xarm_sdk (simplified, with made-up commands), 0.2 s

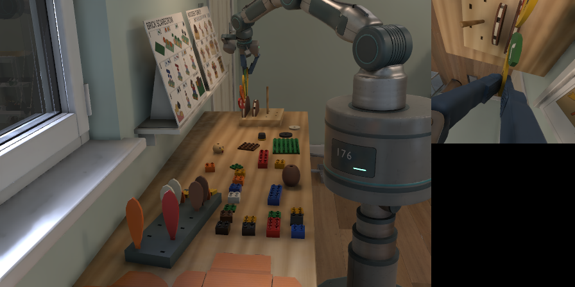R -202 -778 204, -28 -21 -94, 59 -81 0, 5. Base. Camera 1299 702 569, -63 -71 -31, -74 67 -4
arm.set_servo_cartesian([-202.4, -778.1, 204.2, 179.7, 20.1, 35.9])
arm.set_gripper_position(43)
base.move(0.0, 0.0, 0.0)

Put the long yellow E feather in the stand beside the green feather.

arm.set_servo_cartesian([-199.3, -775.8, 195.7, 179.7, 19.9, 35.9])
arm.set_gripper_position(0)
